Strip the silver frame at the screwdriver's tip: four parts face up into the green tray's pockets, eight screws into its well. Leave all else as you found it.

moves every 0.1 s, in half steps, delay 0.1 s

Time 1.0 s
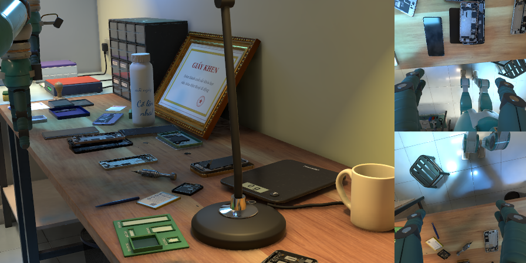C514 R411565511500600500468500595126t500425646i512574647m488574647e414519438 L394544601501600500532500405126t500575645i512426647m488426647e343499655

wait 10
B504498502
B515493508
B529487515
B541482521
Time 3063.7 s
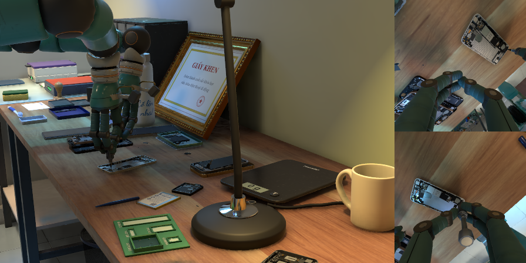C514 R448583543500600500465500406004t500490644i512509646m488511646e447505471 L450583581481595477467471410000t500504644i512496646m488495646e388524609

R500494500t500517491i500488495m500483492
R500490500t500513494i500492497m500486494
R500488500500506502500
R500490498500530500500i500491497
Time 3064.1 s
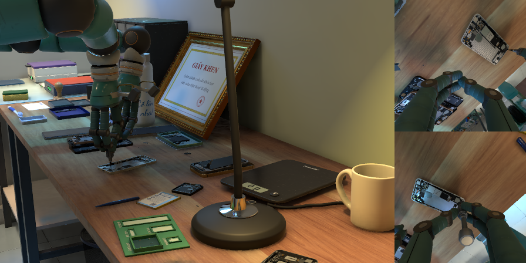C514 R448581543500600500463500407004t500489645i512510646m488511646e447504471 L450583581481595477467471410000t500504644i512496646m488495646e388524609

R502496498500558500500
R504500497500572500500e499494496
R503502495500574500500
R501500496500574500500
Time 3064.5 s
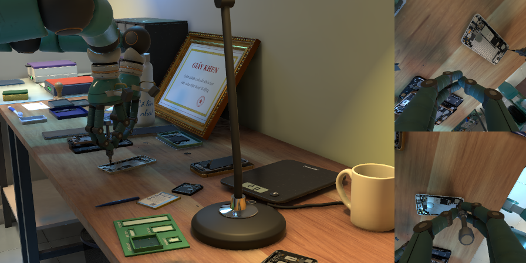C514 R448581542500600500425500434004t500489645i512510646m488511646e447503470 L450583581480595477467471410000t500504644i512496646m488495646e388524609

R499500496500574500500e499494496
R499500496500574500500
R499500496500574500500t500516492i500489495m500485493
R499498496500576500500t500514494i500491496m500486494e498490500
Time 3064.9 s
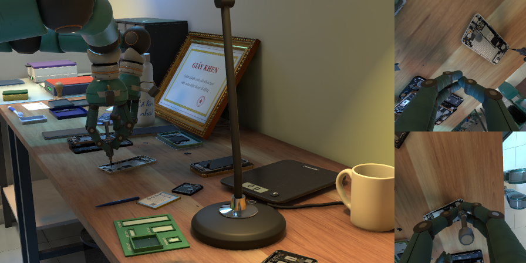C514 R448581541500600500401500483004t500489645i512510646m488511646e447502470 L450583581481595477467471410000t500504644i512496646m488495646e388525609

R497500496500576500500
R498500498502574500500t500516492i500489495m500485493
R497504496500574500500t500519491i500488495m500483492
R497500496500574500500t500517491i500489495m500484492
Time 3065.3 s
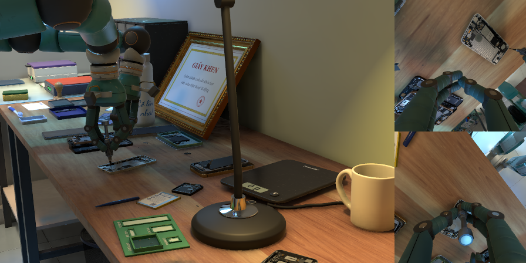C514 R448581541500600500407500538004t500489645i512510646m488511646e447501469 L450583581480595477467471410000t500504644i512496646m488495646e388524608

R496498499500574500500t500514494i500491497m500486494e498490502
R496498499500574500500t500516492i500489496m500485493
R496500499500574500500t500514493i500491496m500486494
R496502499500574500500t500515493i500490496
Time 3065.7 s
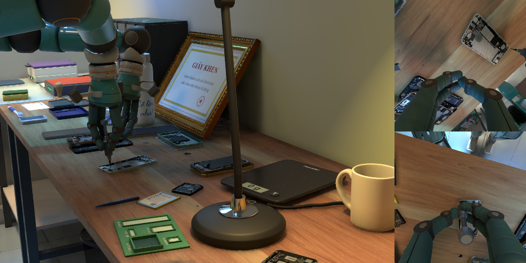C514 R447581540500600500435500576004t500489645i512510646m488511646e446500469 L450583581481595477467471410000t500504644i512496646m488495646e388524608

R498500500500576500500t500514493i500491496e498490502
R496498501502576500500t500515493i500490496
R496498501502574500500
R496500501500574500500t500517491i500489495m500484492
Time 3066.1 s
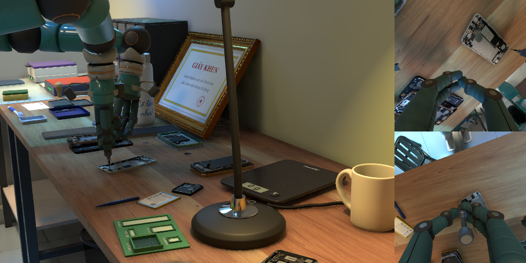C514 R446581540500600500492500600004t500489645i512510646m488511646e446499469 L450583581481595477467471410000t500504644i512496646m488495646e388524608

R498500502500570500500t500514493i500491496m500486494e499494506
R498500502500544500500t500515493i500490496
Rt500514493i500491496
hold
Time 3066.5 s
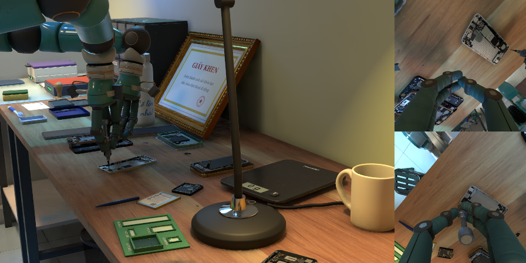C514 R446581541500600500525500597004t500489645i512510646m488511646e446498470 L450583581481595477467471410000t500504644i512496646m488495646e388524609

hold
hold
Re503516493
Re506538489
R500502498e508550485
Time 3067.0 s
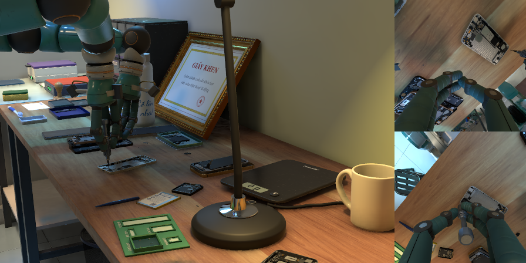C514 R445581541500600500525500597004t500489645i512510646m488511646e447502469 L450583581481595477467471410000t500504644i512496646m488495646e388524609

Re506550487
Re504550489
R498500500e503546491
Re501532496
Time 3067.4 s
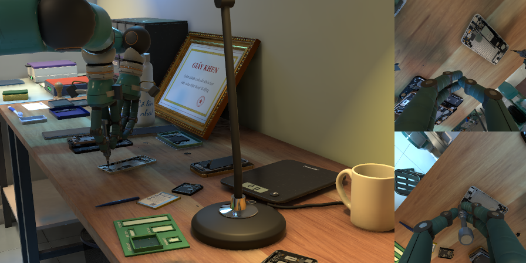C514 R446581541500600500525500597004t500489645i512510646m488511646e448512467 L450583581481595477467471410000t500504644i512496646m488495646e388524609

hold
hold
R500500500
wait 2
R500500500500518500500
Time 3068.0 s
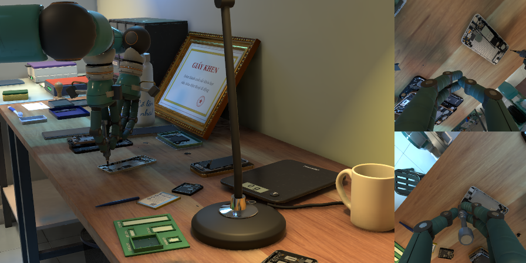C514 R446581541500600500525500597004t500489645i512510646m488511646e448514466 L450583581481595477467471410000t500504644i512496646m488495646e388524609

R498500502500546500500
R498500502500564500500
R498500502500570500500
R499500504500570500500
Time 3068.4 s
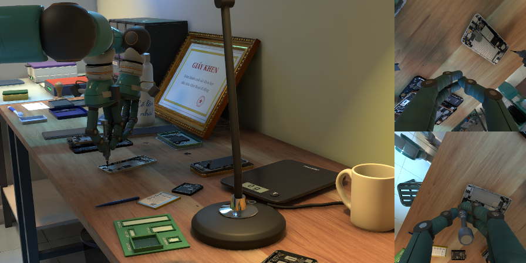C514 R445581541500600500556500583004t500489645i512510646m488511646e448514467 L450583581481595477467471410000t500504644i512496646m488495646e388524609

R499500504500570500500
R499500504500570500500e500496502
R499500504500570500500
R501498504500570500500
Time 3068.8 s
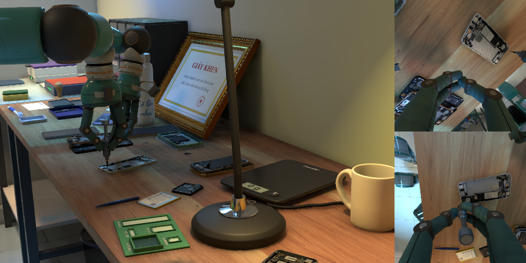C514 R445581542500600499590500544004t500489645i512510646m488511646e448514468 L450583581480595477467471410000t500504644i512496646m488495646e388525609

R501498504500568500500
R501500504500568500500
R501502504500570500500
R502500502500570500500e500496500
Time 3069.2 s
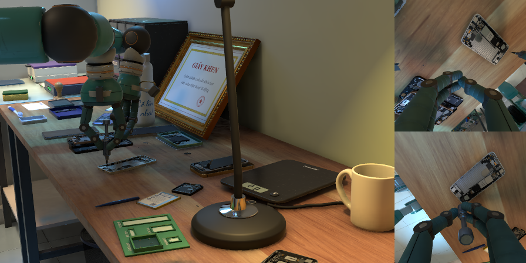C514 R445581543500600499600500501004t500489645i512510646m488511646e448515469 L450583581481595477467471410000t500504644i512496646m488495646e388524609

R502500502500570500500
R503498504500570498500
R503500504500570498500
R504500501502570500500
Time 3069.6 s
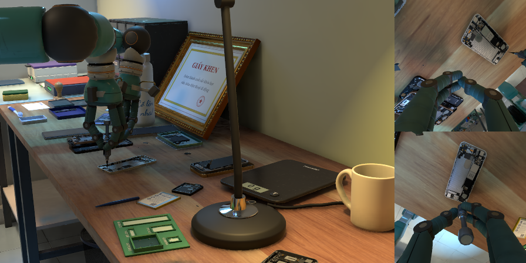C514 R446581543500600499584500446004t500489645i512510646m488511646e448515470 L450583581481595477467471410000t500504644i512496646m488495646e388524609

R504500499502568500500e500496498
R506502497500550500500
R510508496500524500500
R508512497
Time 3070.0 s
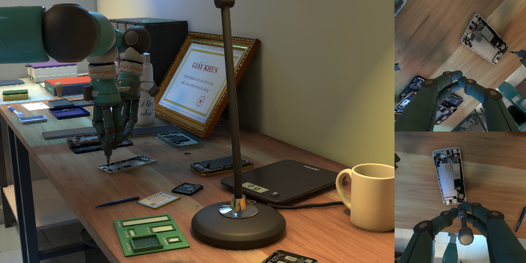C514 R447581543500600500555500416004t500489645i512510646m488511646e448515469 L450583581481595477467471410000t500504644i512496646m488495646e388524609

R504510497
R502506500
R500504500
R500506500t500515493i500490496
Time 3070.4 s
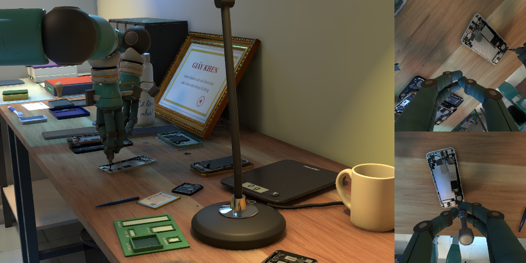C514 R448583543500600500554500416004t500489645i512510646m488511646e448516469 L450583581481595477467471410000t500504644i512496646m488495646e388524609

R500508500
Rt500517492i500489495m500484493
Rt500519490i500487494m500482492
Rt500520489i500486493m500482491
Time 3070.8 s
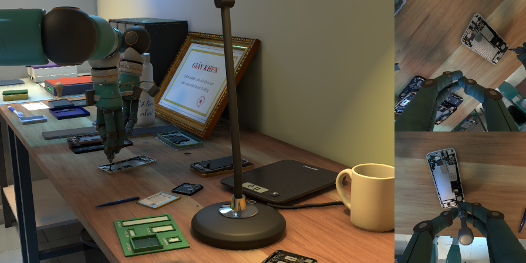C514 R448583543500600500554500416004t500489645i512509646m488511645e448516469 L450583581481595477467471410000t500504644i512496646m488495646e388524609

Ri500486494
hold
R500502498
R500494498
R500492500
Rt500517492i500489495m500484493
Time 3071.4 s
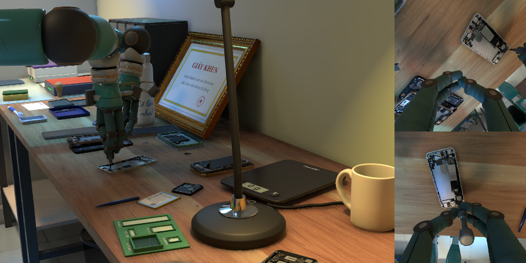C514 R448582543500600500554500416004t500490644i512509646m488511645e448515469 L450583581480595477467471410000t500504644i512496646m488495646e388524609

R500498500t500513494i500491497m500487495
R501500496
hold
R502502498i500491496m500486494
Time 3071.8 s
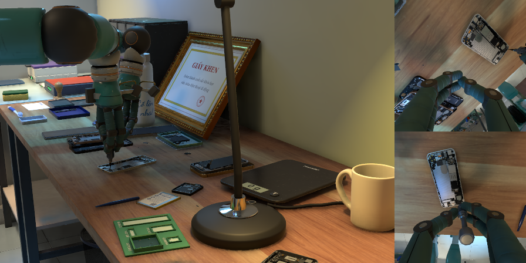C514 R448582542500600500554500416004t500489645i512510647m488512646e448515468 L450583581481595477467471410000t500504644i512496646m488495646e388524609

R500504500
R500504500
R500504500
R500504500
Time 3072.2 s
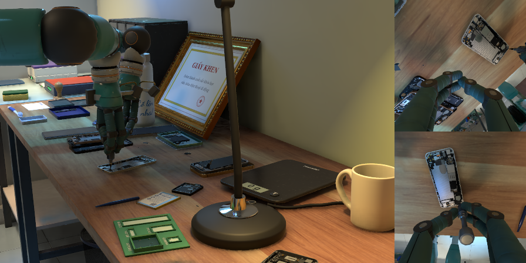C514 R448583542500600500554500416004t500489645i512510646m488511646e448516468 L450583581481595477467471410000t500504644i512496646m488495646e388524609

hold
hold
R500502500500472500500t500517492i500488495m500484493
R498502500500440500500t500519490i500487494m500482492
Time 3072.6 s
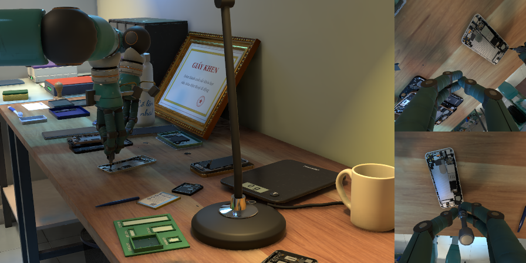C514 R448583542500600500560500420004t500489645i512510646m488511646e448516468 L450583581481595477467471410000t500504644i512496646m488495646e388524609

R498502500500416500500t500520489i500486493m500481491e500496500
R498504500498404500500
R498502498498398500500t500518491i500488495m500483492
R496502499500396500500t500520490i500486494m500482491
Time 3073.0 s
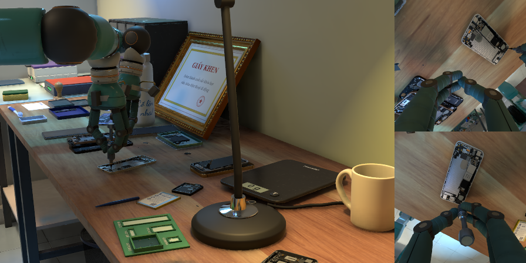C514 R448583542500600500594500466004t500490644i512509646m488511646e448515468 L450583581481595477467471410000t500504644i512496646m488495646e388524609

R497502496500398500500e499496496
R497502496500398500500
R497502496500398502500
R500502498500404502500
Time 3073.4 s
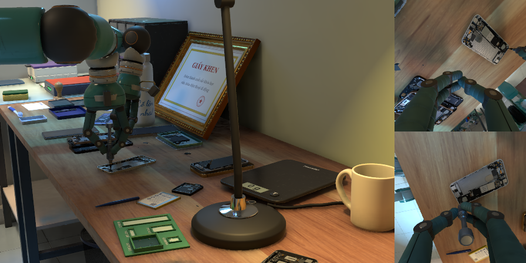C514 R447583542500600500588500548004t500489645i512509646m488511645e448515468 L450583581480595477467471410000t500504644i512496646m488495646e388524608

R500502498500438500500
hold
hold
hold
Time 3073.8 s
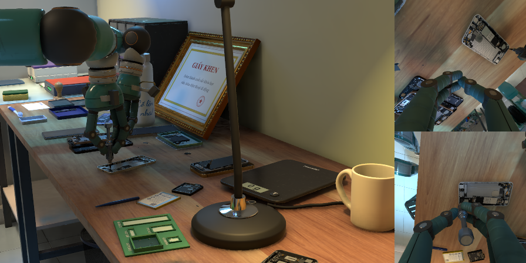C514 R447583541500600500571500570004t500489645i512509646m488511645e448516467 L450583581481595477467471410000t500504644i512496646m488495646e388524608

R500498500
R500494500
R502492500500500500500t500518491i500488495m500483492
Rt500514494i500492497m500487495
hold
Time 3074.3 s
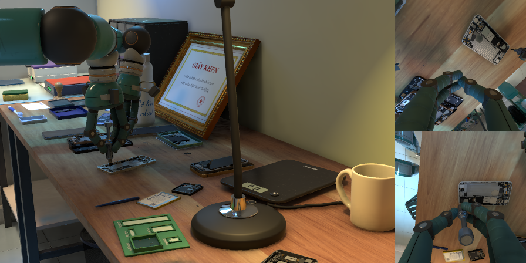C514 R447582541500600500571500570004t500489645i512509646m488511645e448515467 L450583581481595477467471410000t500504644i512496646m488495646e388524608

Rm500487494
R500502498i500491496m500486494
R500504498
R500504500
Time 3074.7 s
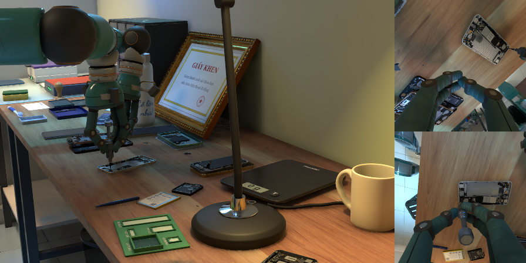C514 R447582541500600500571500570004t500489645i512510646m488511646e448515467 L450583581481595477467471410000t500504644i512496646m488495646e388524608

R500504500
R500504500
R500504500
hold
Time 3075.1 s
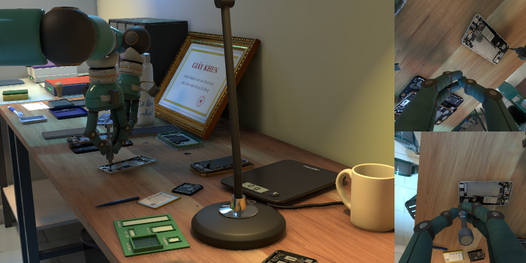C514 R447583541500600500571500570004t500489645i512510646m488511646e448516467 L450583581481595477467471410000t500504644i512496646m488495646e388524608

hold
R500498500t500517491i500489495m500484492
R500494500t500520489i500487494m500482491e500490502
Rt500518491i500488495m500483492
Rt500514493i500491496m500486494
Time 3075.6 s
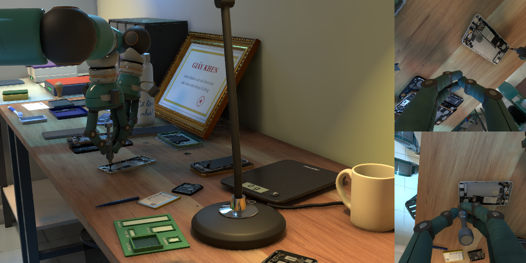C514 R447582541500600500571500570004t500489645i512510646m488511646e448515467 L450583581480595477467471410000t500504644i512496646m488495646e388524608

hold
R500502500
R500504500
R500504500
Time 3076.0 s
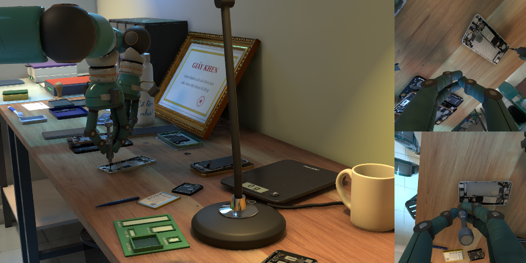C514 R447582541500600500571500570004t500489645i512510646m488511646e448515467 L450583581481595477467471410000t500504644i512496646m488495646e388524608

R500504500
hold
R500504500t500515493
Rt500517491i500489495m500484492
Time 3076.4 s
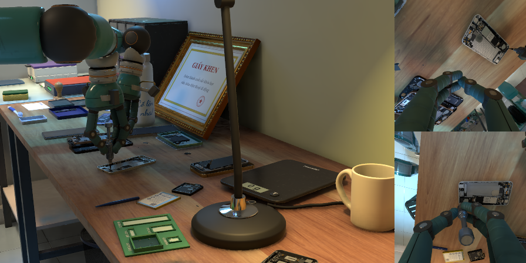C514 R447583541500600500571500570004t500489645i512510646m488511646e448515467 L450583581481595477467471410000t500504644i512496646m488495646e388524608

Rt500519490i500487495m500482492
Rt500520489i500486494m500481491
hold
R500498498
R502494498
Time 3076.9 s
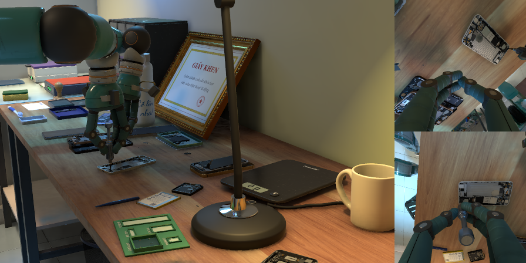C514 R447583541500600500571500570004t500489645i512509646m488511645e448515467 L450583581481595477467471410000t500504644i512496646m488495646e388524608

R502494500t500518491i500488495m500483492
Rt500514494i500492497m500487494
R500500500
R500502500
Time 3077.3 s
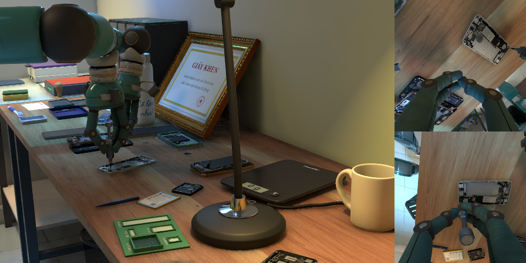C514 R447582541500600500571500570004t500489645i512510646m488511646e448515467 L450583581481595477467471410000t500504644i512496646m488495646e388524608

R500504500
R500504500
R500504500
R500504500
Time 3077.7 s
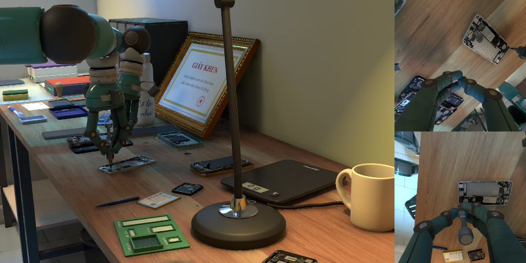C514 R447583541500600500571500570004t500489645i512510646m488511646e448515467 L450583581481595477467471410000t500504644i512496646m488495646e388524608

hold
Rt500516492i500490496m500485494
Rt500519490i500488494m500483492
Rt500521489i500486494m500482491
Rt500520489
R500498500
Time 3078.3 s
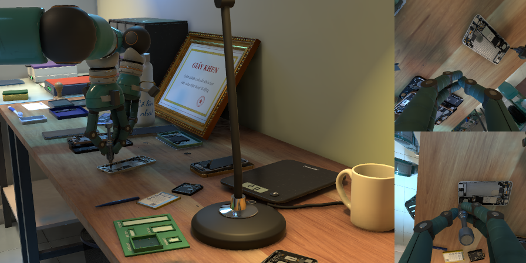C514 R447583541500600500571500570004t500489645i512509646m488511645e448515467 L450583581481595477467471410000t500504644i512496646m488495646e388524608

R500494500
R500494500t500518491i500488495m500483493
Rt500514494i500492497m500487495
hold
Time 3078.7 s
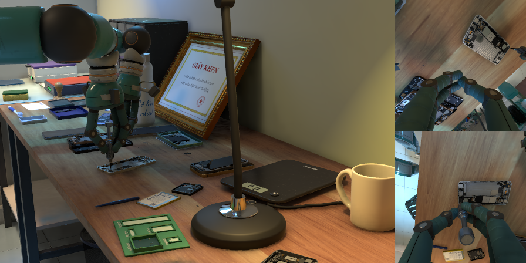C514 R447582541500600500571500570004t500489645i512509646m488511646e448515467 L450583581480595477467471410000t500504644i512496646m488495646e388524608

R500500498m500486494
Rt500514493i500491496
R500502498
R500504500
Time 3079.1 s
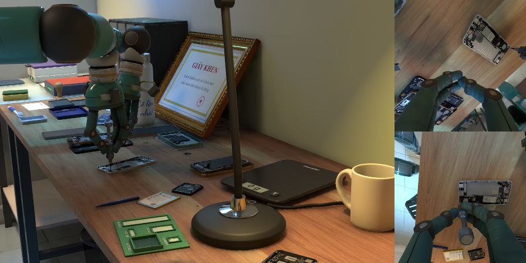C514 R447582541500600500571500570004t500489645i512510646m488512646e448515467 L450583581481595477467471410000t500504644i512496646m488495646e388524608

R500504500
R500504500
R500506500
Rt500515493i500490496
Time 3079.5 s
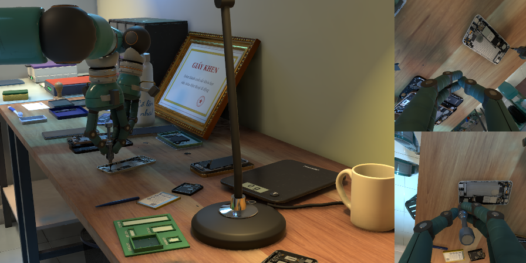C514 R447583541500600500571500570004t500489645i512510646m488512646e448515467 L450583581481595477467471410000t500504644i512496646m488495646e388524608

Rt500517491i500489495m500484492
Rt500519490i500487494m500482492
Rt500520489i500486494m500481491
hold
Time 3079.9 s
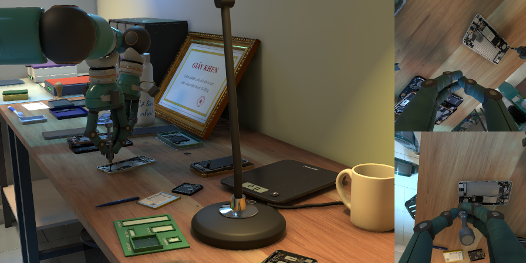C514 R447583541500600500571500570004t500490645i512509646m488511645e448515467 L450583581481595477467471410000t500504644i512496646m488495646e388524608

R500500500
R500496500
R500496500
Rt500515493i500491496m500485494
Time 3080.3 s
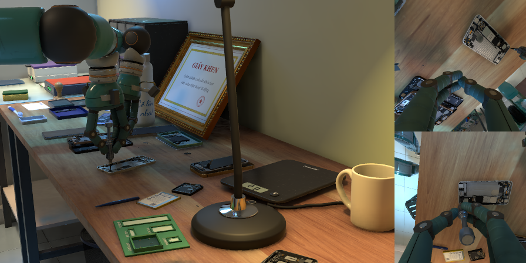C514 R447582541500600500571500570004t500490644i512509646m488511645e448515467 L450583581480595477467471410000t500504644i512496646m488495646e388524608

Rt500513494m500486494
R500502500
R500504500
hold
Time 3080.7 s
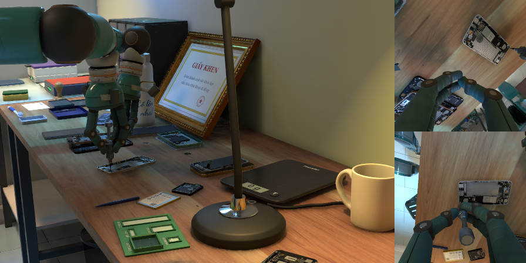C514 R447582541500600500571500570004t500489645i512510646m488512646e448515467 L450583581481595477467471410000t500504644i512496646m488495646e388524608

R500504500
hold
Rt500515493
R500504498t500517491i500489495m500484492
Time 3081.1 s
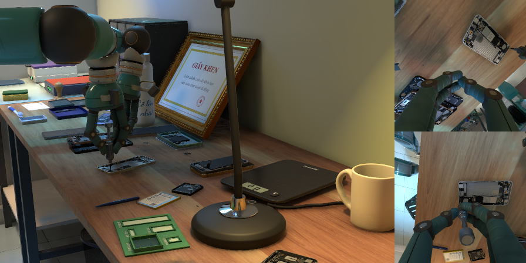C514 R447583541500600500571500570004t500489645i512510646m488512646e448515467 L450583581481595477467471410000t500504644i512496646m488495646e388524608

Rt500519490i500487495m500482492
Rt500520489i500486494m500481491
R500504500
hold
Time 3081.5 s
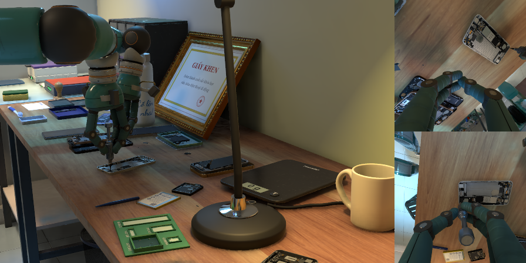C514 R447583541500600500571500570004t500490645i512509646m488511645e448515467 L450583581481595477467471410000t500504644i512496646m488495646e388524608

hold
hold
hold
hold
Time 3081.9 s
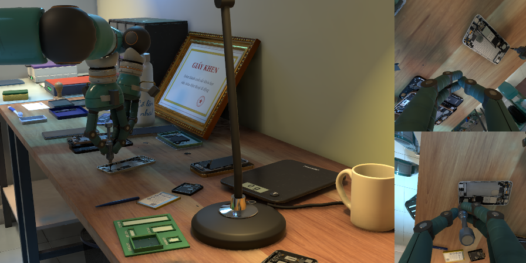C514 R447583541500600500571500570004t500490644i512509646m488511645e448515467 L450583581481595477467471410000t500504644i512496646m488495646e388524608

hold
hold
hold
hold
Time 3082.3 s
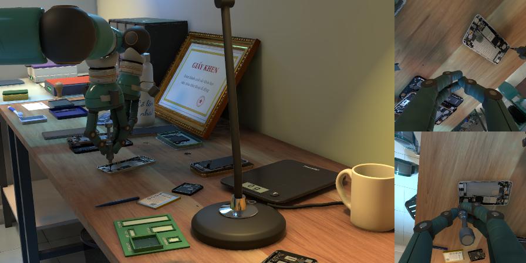C514 R447583541500600500571500570004t500490644i512509646m488511645e448515467 L450583581481595477467471410000t500504644i512496646m488495646e388524608

R500500498
R500496498
R500496500
Rt500515493i500491496m500485494
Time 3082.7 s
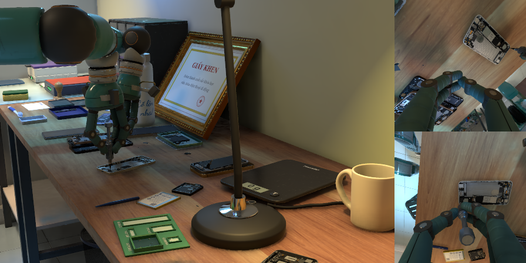C514 R447582541500600500571500570004t500490645i512509646m488511645e448515467 L450583581480595477467471410000t500504644i512496646m488495646e388524608

R500500500t500513494i500492497m500486494
R500502500
R500504500
R500504500
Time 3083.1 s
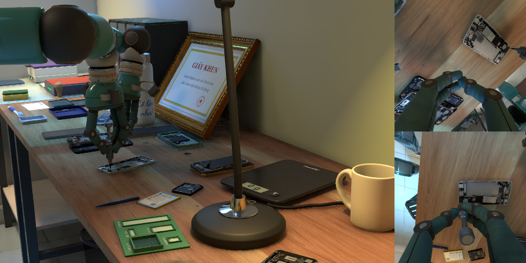C514 R447582541500600500571500570004t500489645i512510646m488512646e448515467 L450583581481595477467471410000t500504644i512496646m488495646e388524608

R500504500
R500506500
Rt500515493i500490496
Rt500517492i500488495m500483493
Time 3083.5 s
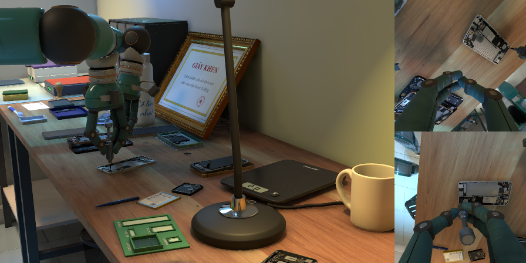C514 R447583541500600500571500570004t500489645i512510646m488512646e448515467 L450583581481595477467471410000t500504644i512496646m488495646e388524608

Rt500519490i500487494m500482491
Rt500520489i500486493m500481491
Ri500486494
hold
